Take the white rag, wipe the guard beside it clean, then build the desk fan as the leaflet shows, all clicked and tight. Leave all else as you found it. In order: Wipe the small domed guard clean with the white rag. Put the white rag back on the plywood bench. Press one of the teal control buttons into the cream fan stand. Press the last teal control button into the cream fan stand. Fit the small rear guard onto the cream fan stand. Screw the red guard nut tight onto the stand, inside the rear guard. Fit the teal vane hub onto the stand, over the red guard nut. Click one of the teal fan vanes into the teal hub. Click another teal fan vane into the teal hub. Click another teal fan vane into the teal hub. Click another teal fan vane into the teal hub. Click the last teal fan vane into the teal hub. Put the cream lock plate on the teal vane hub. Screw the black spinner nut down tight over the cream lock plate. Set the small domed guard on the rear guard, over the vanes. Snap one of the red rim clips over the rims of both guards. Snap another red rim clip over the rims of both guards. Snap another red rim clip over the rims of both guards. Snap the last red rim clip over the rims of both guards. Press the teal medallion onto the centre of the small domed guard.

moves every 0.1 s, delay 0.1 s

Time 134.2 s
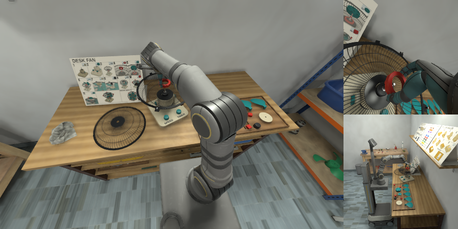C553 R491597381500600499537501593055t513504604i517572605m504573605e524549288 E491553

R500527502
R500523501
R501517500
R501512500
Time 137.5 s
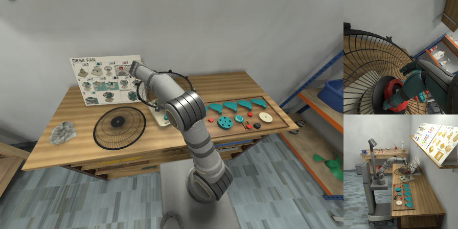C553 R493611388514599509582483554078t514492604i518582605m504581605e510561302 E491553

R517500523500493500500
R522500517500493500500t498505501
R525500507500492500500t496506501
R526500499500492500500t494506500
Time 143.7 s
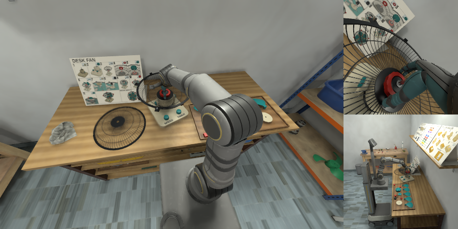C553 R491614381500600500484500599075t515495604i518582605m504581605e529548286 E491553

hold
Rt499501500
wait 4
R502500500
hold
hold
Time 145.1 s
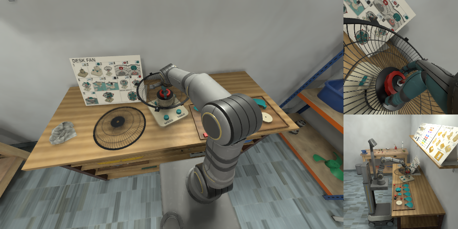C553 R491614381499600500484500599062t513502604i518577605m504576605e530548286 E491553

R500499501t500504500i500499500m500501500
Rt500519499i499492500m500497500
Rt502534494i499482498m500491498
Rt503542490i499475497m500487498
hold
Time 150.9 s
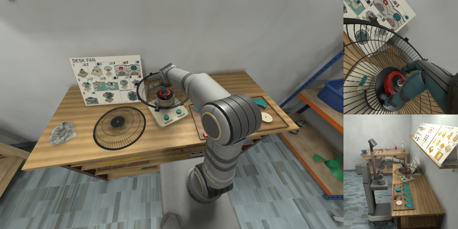C553 R491614381500600500484500599069t513499605i517580606m503581606e529548286 E491553

Rt500512500m500489500
Rt500499500i501490500m500489500
Rt500511500i500495500m500499499
Rt501528496i500486499m500494498
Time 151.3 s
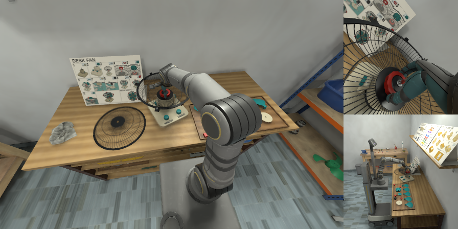C553 R491614381500600500484500599056t513503605i518572606m503571606e529548286 E491553

Rt503544489i499477496m501490497
Ri499476496m501489498
Rt503543487i499473494m501485497
hold
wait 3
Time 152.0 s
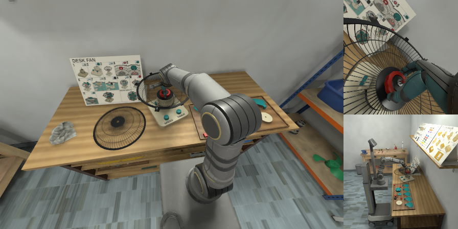C553 R491614381500600500484500599053t513507605i518572605m503572605e529548286 E491553

R501500502500513500500
R501499502500527500500
R501499502500538500500
R501499502501540500500
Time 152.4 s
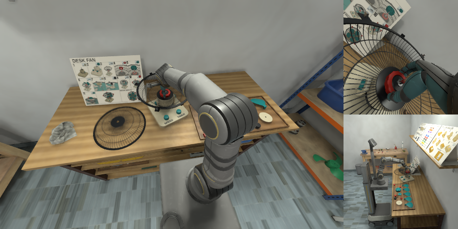C553 R491614381500600499510501599053t513507605i518572605m503572605e527549287 E491553

R501499501501540500500
R501499501500540499500
R501499501500540499500
R501499501500540500500
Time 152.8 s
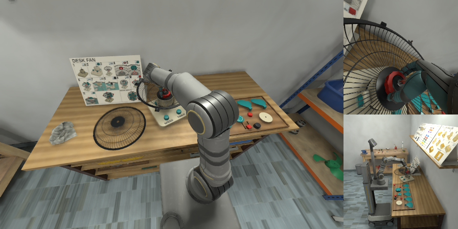C553 R491614381500600499557501582053t513507605i518572605m503572605e521552293 E491553

R501499501500540500500
R501499501500540500500
R501499500500540500500
R501499500500537500500
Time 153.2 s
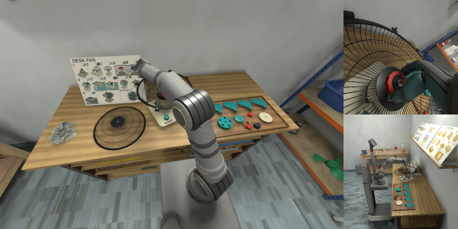C553 R491614381500600500590500544053t512507605i518572605m503572605e513559302 E491553

R501499500500525500500t505541488
R501499500500512500500
Ri498474495
Rt506540489
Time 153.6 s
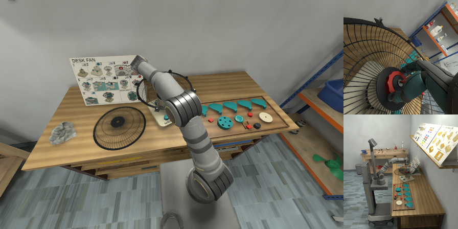C553 R491615381500600500597500523053t511507604i519572605m504573605e509564306 E491553

hold
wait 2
R500498499
Rt507540488
hold
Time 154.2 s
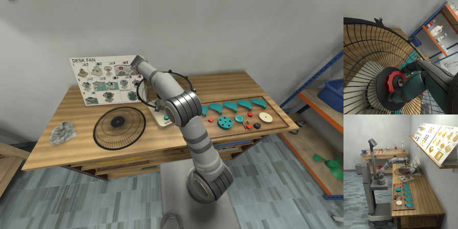C553 R491615381500600500597500524053t512507605i518572605m504573605e509564306 E491553

hold
Rt503521497i499486499m500492499
R501498499500500500500t499500500i500499500m500499500
Rt499499500i500501500m500501500
Rt499499500i500501500m500501500
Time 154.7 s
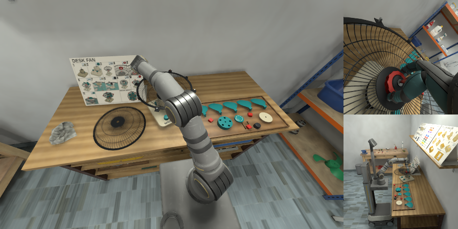C553 R491614381500600500597500524056t513505604i518573605m503574605e509564306 E491553

Rt500499500i500501500m500502500
R500499500500497500500t500498500i500502500m500503500
R500499500500479500500t500491499i499508500m500508500
R501499500500459500500t500490499i499512499m500510500
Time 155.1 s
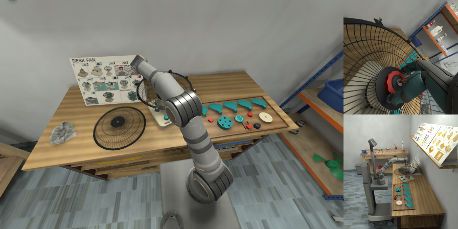C553 R491614381500600500596500526061t513503604i518576605m503576605e510562305 E491553

R501499499500446500500t500494500i499508500m500507500
R501499499500442500500i500502500m500501500
R501500500500441500500t500501501i500496501m500498500
R501499500500441500500i500496500
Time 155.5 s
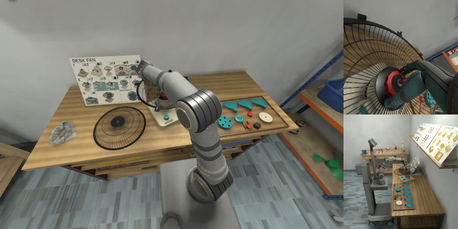C553 R491614381500600499561501580077t512495604i518585605m503584605e521552293 E491553

R501499500500442501500t500501500
R501499500500446501500t500501500m500499500
R501499501501461501500
R501499501501480501500
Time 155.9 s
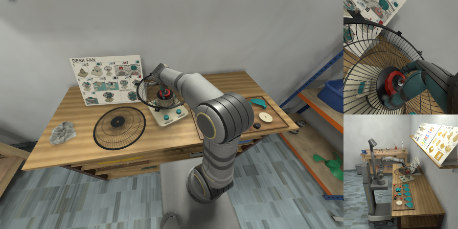C553 R491614380501600499494501600073t512497605i517582605m503582605e529548286 E491553

R501499501
hold
hold
hold
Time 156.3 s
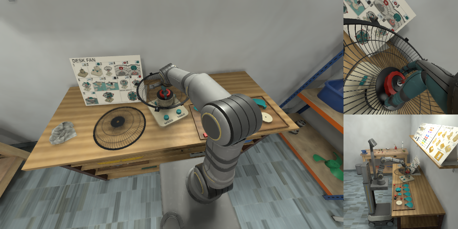C553 R491614380500600500484500599073t512497605i517582605m503582605e529548286 E491553

hold
hold
R500501501
hold
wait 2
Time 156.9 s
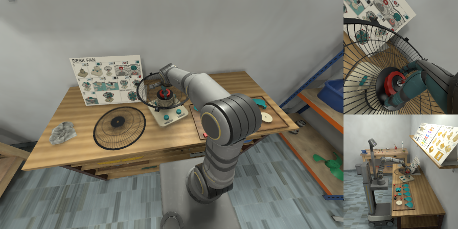C553 R491614381500600500484500599072t512497605i517581605m503582605e529548286 E491553

Rt500501500i500498500m500499500
Rt500507500i500492500m500493500
Rt500512500i500488500m500488500
Rt500511500i500488500m500488500
Rt500511500i500495500m500490500
Rt501511500i500493500m500498499
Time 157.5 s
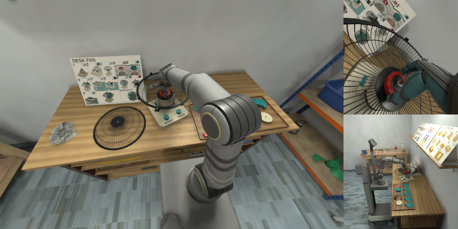C553 R491614381500600500484500599056t513505605i518573605m503573605e529548286 E491553

Rt502527497i500483499m500494499
Rt503541490i499473495m500488497
hold
Rt503541488i499471494m501485497
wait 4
R501500501500513500500
R501500501500527500500
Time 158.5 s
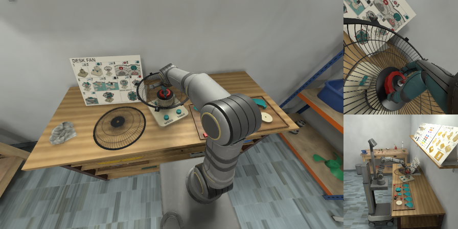C553 R491614381500600500485500599053t513506604i519572605m504572605e529548286 E491553

R501499501500538500500
R502499501500541500500t507541489
R502499501500541500500
R503499501500540500500t514540490i495473494m498483497
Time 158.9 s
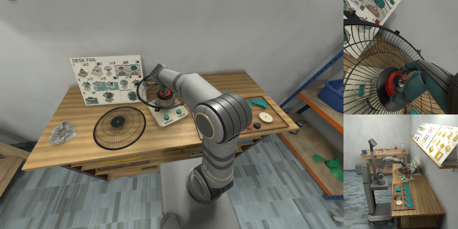C553 R490614381499600500528500596052t504507604i522570605m506574605e525550289 E491553

R501499500500492500500t519539490i495474494
R499499500t521539490m499485497
Rt523540489
hold
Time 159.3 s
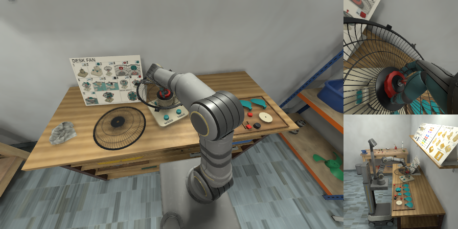C553 R491615381500600500528500596052t509506604i519571605m503570605e525549289 E491553

Rt514541489m501489498
R496499500500501501500t513536492i497477496m501491498
R497499500500503501500t514532494i497479497m501492499
R497499500500506501500t514530495i497481497m501493499
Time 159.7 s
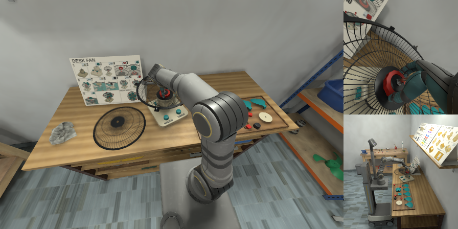C553 R491614381500600500527500596053t510506604i519571605m503571605e525549289 E491553

R498499500500509500500t514529495
R500500500500500500500t515533493i497478496m500491498
hold
Rm500490498
